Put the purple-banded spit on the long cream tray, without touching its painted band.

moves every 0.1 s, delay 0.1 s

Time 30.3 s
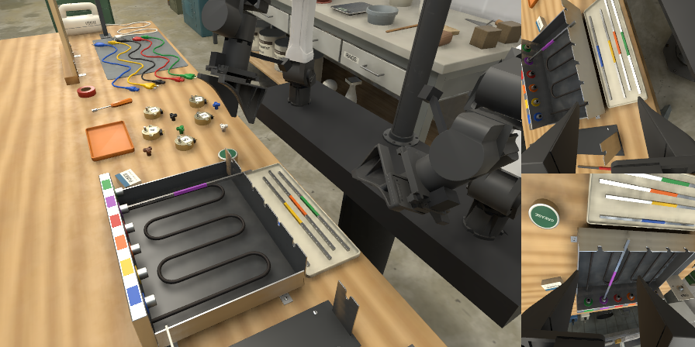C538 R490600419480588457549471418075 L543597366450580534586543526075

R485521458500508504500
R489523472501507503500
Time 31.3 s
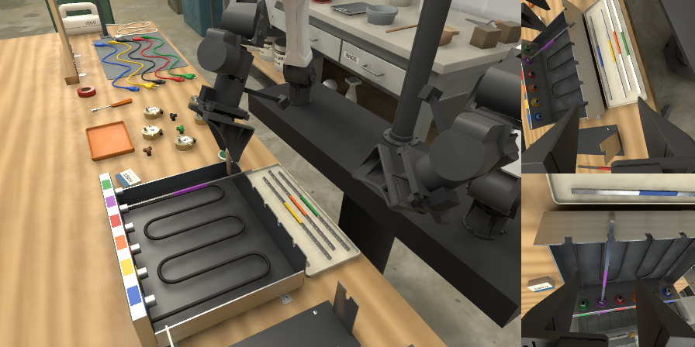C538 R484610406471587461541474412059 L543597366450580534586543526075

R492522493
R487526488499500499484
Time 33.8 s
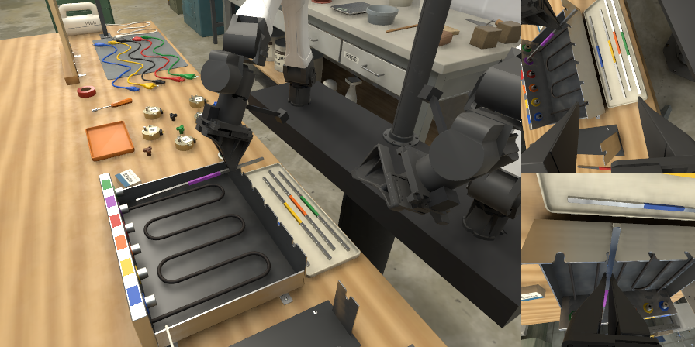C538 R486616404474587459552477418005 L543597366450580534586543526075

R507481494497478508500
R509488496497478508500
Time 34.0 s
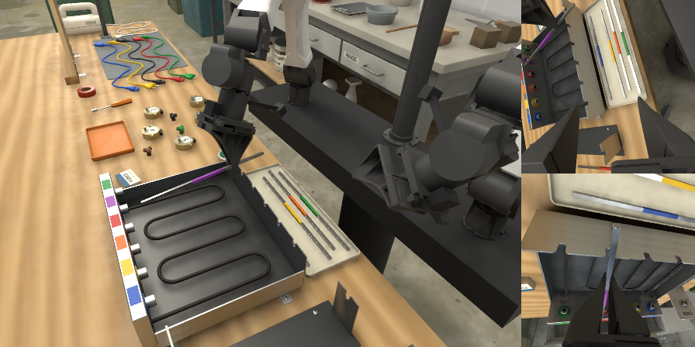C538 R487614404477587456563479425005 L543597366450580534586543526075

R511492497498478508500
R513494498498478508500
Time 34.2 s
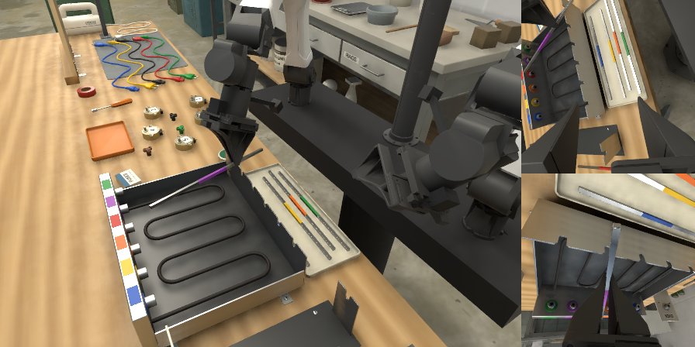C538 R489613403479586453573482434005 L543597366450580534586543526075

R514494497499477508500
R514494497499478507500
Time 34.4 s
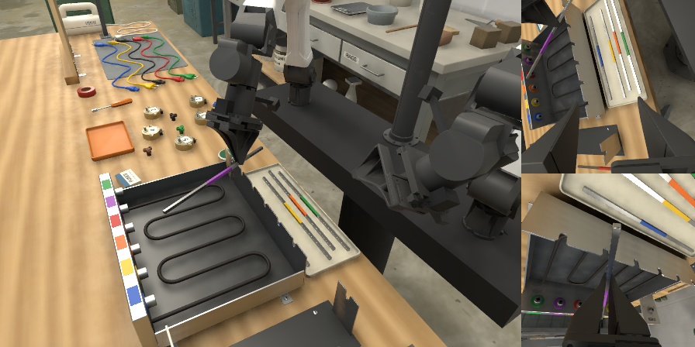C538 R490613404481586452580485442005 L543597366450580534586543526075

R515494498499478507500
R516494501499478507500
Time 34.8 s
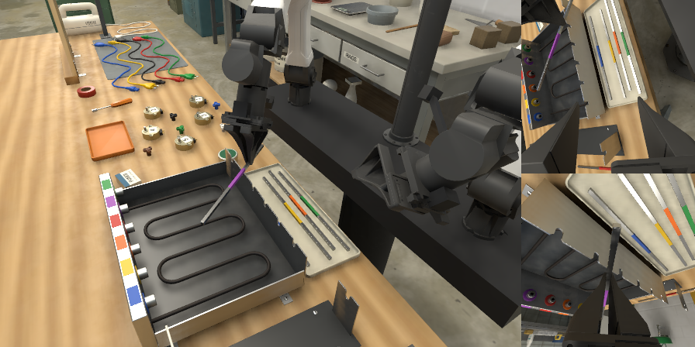C538 R496614404489586450595494469005 L543597366450580534586543526075

R515494501500478506500
R515495501500478507500
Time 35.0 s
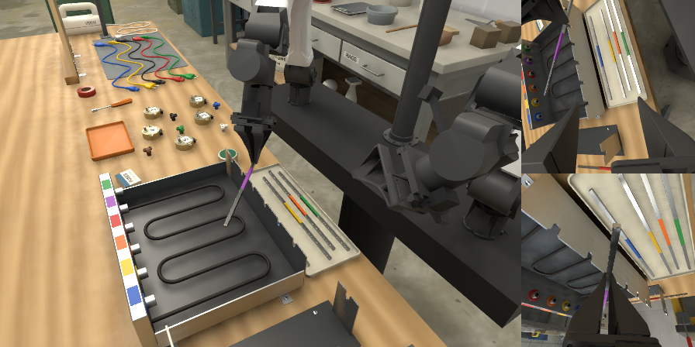C538 R499614404494586449599497483005 L543597366450580534586543526075

R514496501499478506500
R513497500499478506500
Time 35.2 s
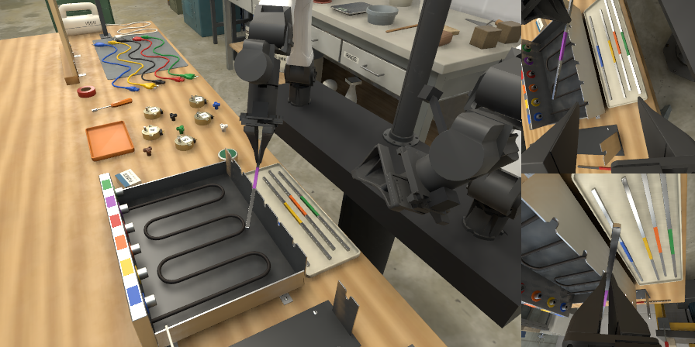C538 R501614405497586450600502497005 L543597366450580534586543526075

R511504499500478506500
R509513497500477506500
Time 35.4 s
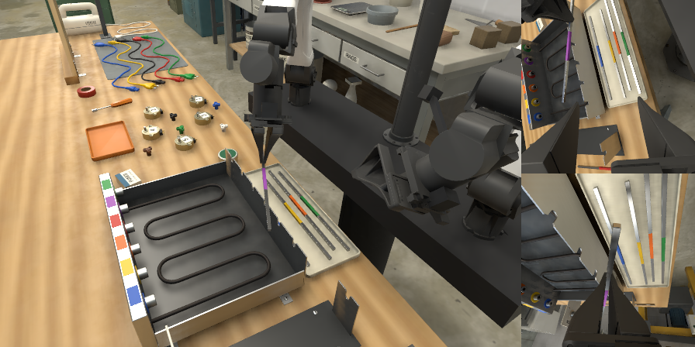C538 R503614405501587450599505510005 L543597366450580534586543526075

R507523497500478505500
R505531497500478505500
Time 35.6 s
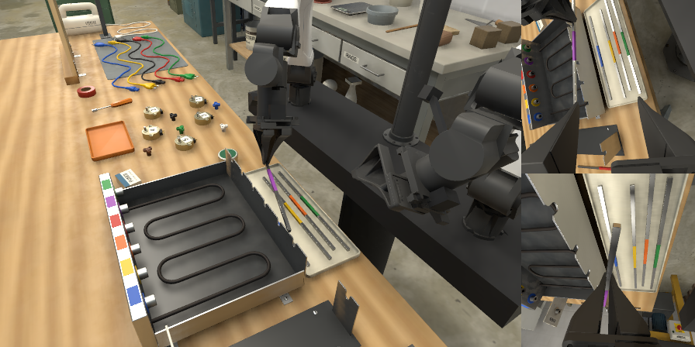C538 R504616405504587451597509524005 L543597366450580534586543526075

R505536498500483504500
R505536498500488503500
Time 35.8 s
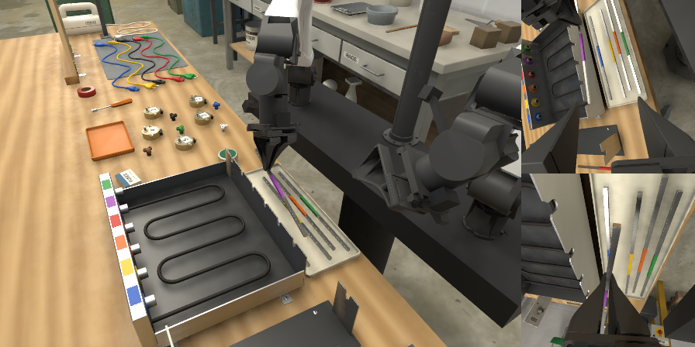C538 R505622405507587452593512536005 L543597366450580534586543526075

R503529497500493501500
R502519497
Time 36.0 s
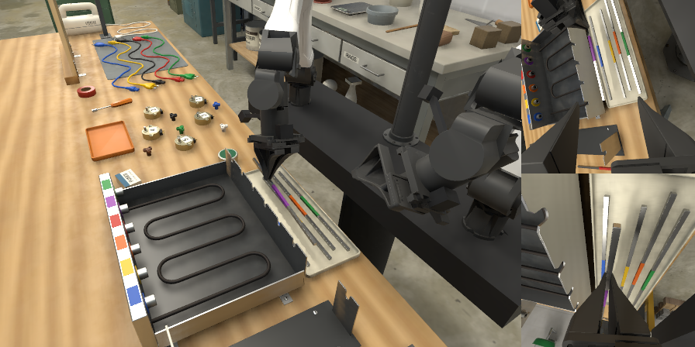C538 R505629405509588454590513541005 L543597366450580534586543526075

R502510497
R502505497498498500500
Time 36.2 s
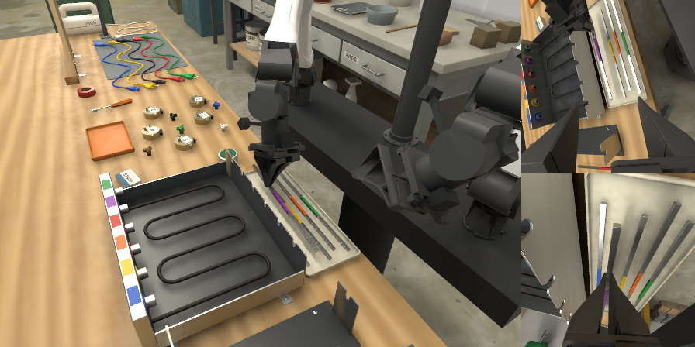C538 R505631405509588454590513542005 L543597366450580534586543526075

hold
hold
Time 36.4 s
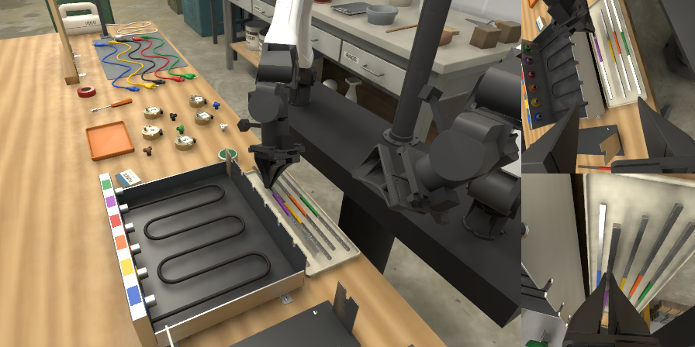C538 R505632405509588453589513543005 L543597366450580534586543526075

R502506498
R502509498498498499500
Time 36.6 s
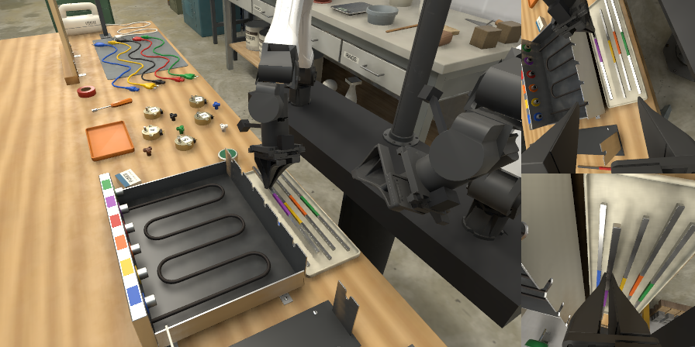C538 R505632405509588453589513543005 L543597366450580534586543526075

R502513499498498498500
R501514499498499498500
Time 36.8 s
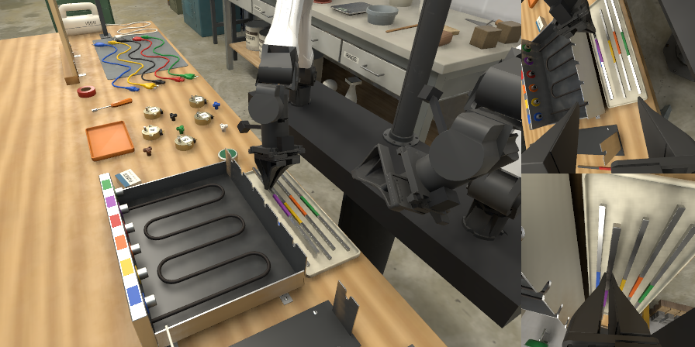C538 R505633405510588453589513543005 L543597366450580534586543526075

R500514498
R499512498
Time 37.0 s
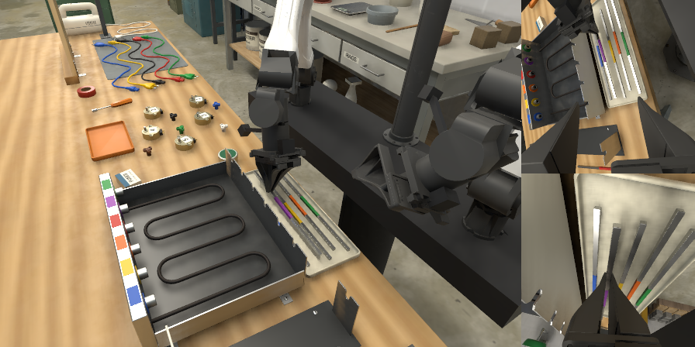C538 R506636405511587453589512543005 L543597366450580534586543526075

R499509498
R500506498
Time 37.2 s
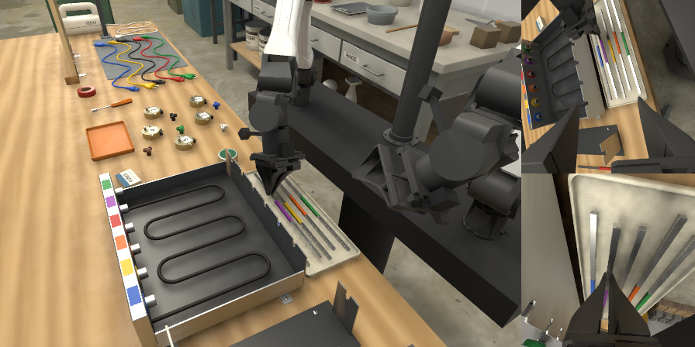C538 R506638405511587453589512543005 L543597366450580534586543526075

R500504499
hold
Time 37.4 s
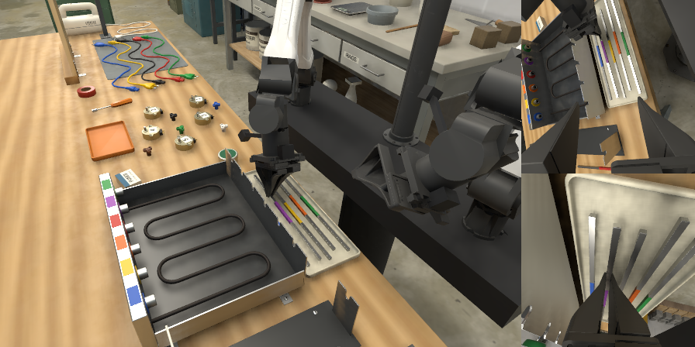C538 R506638405511587452589512543005 L543597366450580534586543526075

hold
hold
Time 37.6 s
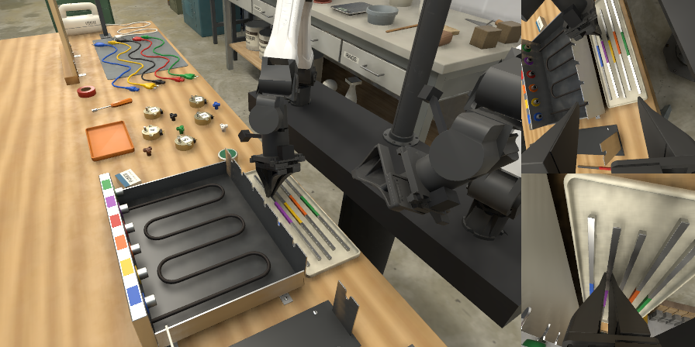C538 R506638405511587452589512543005 L543597366450580534586543526075

R500502498499499500513
hold
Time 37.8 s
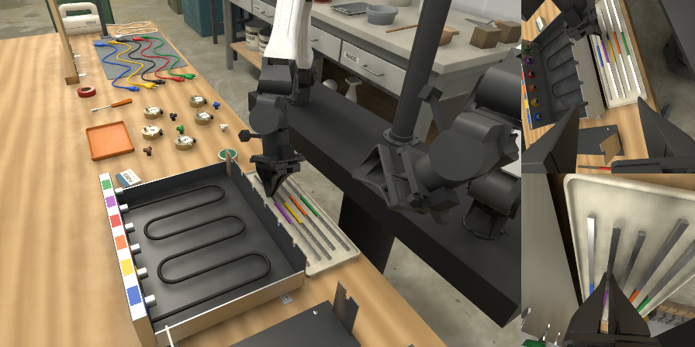C538 R506638405511587452589513543017 L543597366450580534586543526075

R499502498499500499500
hold
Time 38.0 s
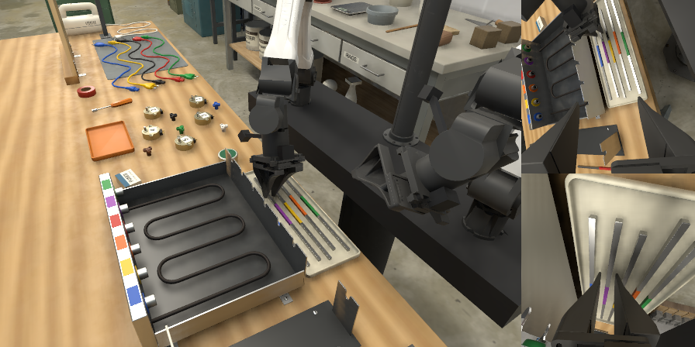C538 R506638405511587452589513543018 L543597366450580534586543526075

R500501498
R500493498499500500500
R500484498
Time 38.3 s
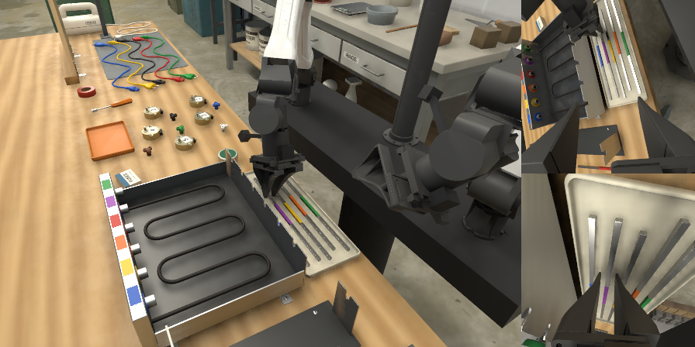C538 R506638405511587452589513543018 L543597366450580534586543526075

R499473499
R497462499497500500540
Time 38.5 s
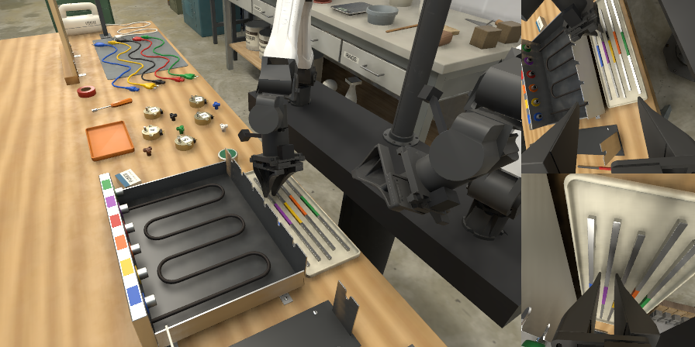C538 R506637406511588454589511544018 L543597366450580534586543526075

R497451503496500501540
R497445508497500501540
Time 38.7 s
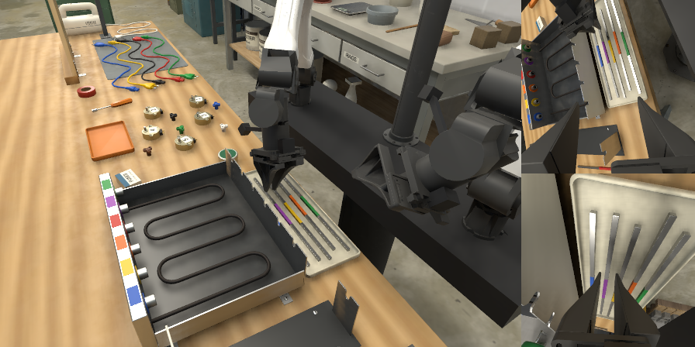C538 R506631407511588453589512543035 L543597366450580534586543526075

R497445513498500500529
R497451515
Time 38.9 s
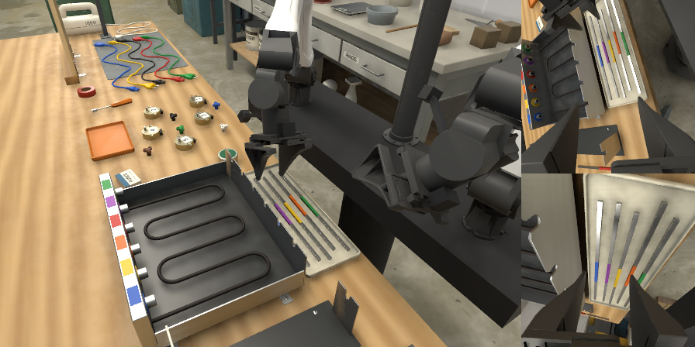C538 R506621409511587452589513543074 L543597366450580534586543526075

R497462514
R498473510
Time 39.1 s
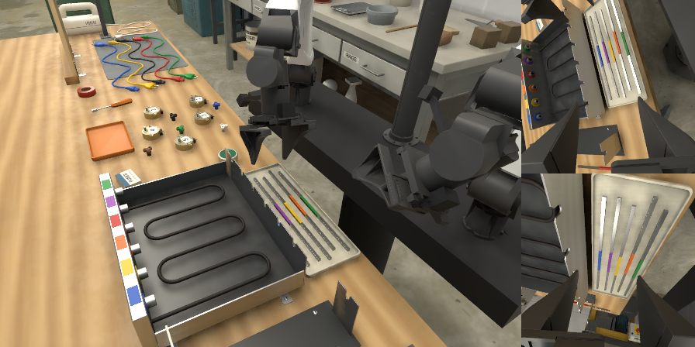C538 R505613412511587452590512543075 L543597366450580534586543526075

R498483505
hold
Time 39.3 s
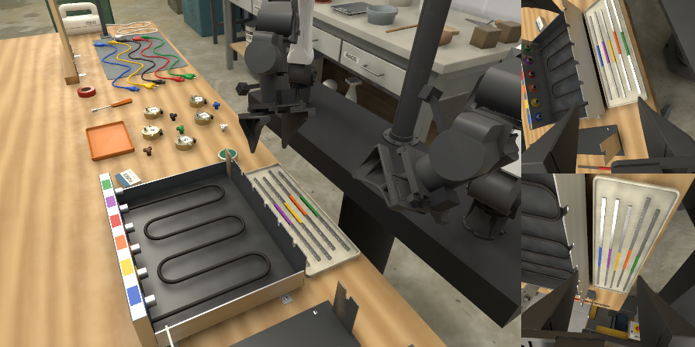C538 R505610414511587453590512543075 L543597366450580534586543526075

hold
hold
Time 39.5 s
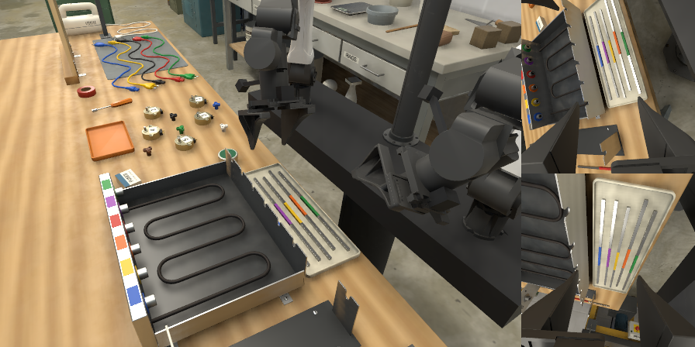C538 R505610414511587453590512543075 L543597366450580534586543526075

hold
hold
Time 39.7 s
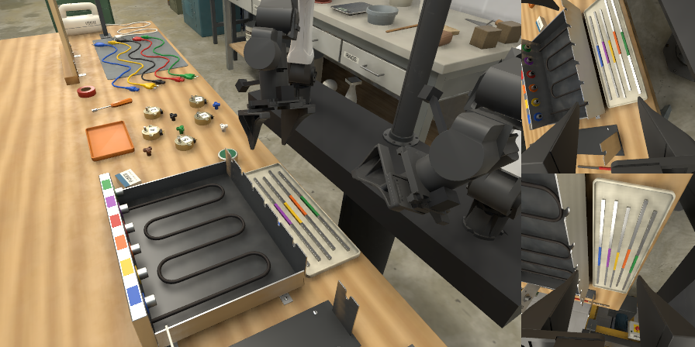C538 R505610414511587453590512543075 L543597366450580534586543526075

hold
hold
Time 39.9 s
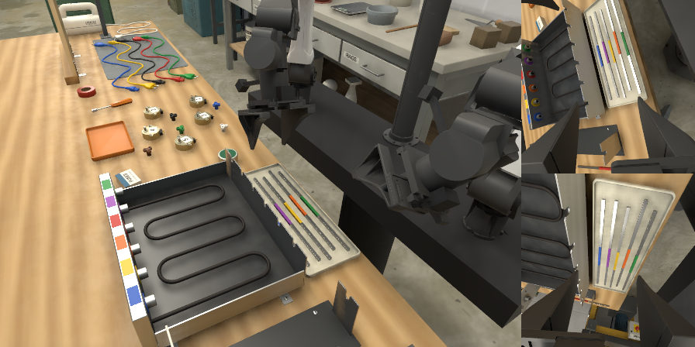C538 R505610414511587453590512543075 L543597366450580534586543526075

hold
hold
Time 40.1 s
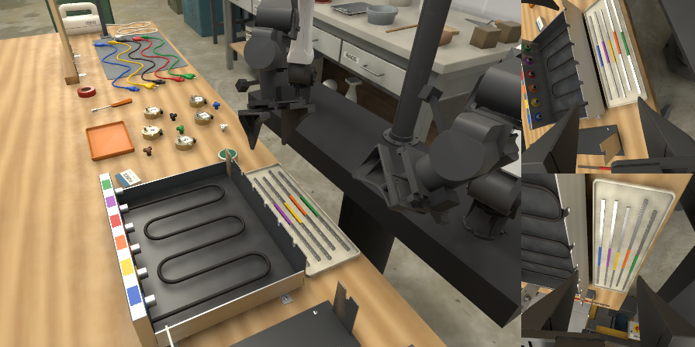C538 R505610414511587453590512543075 L543597366450580534586543526075

hold
hold
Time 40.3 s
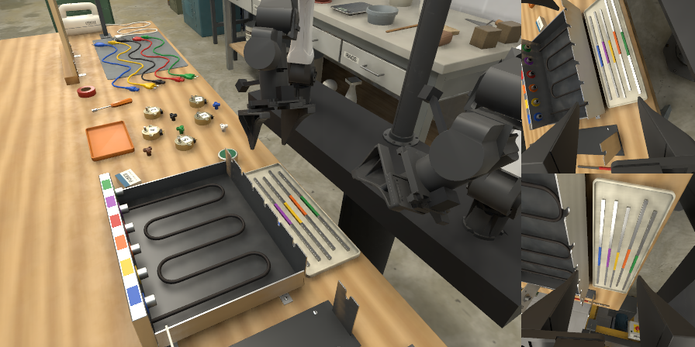C538 R505610414511587453590512543075 L543597366450580534586543526075

done
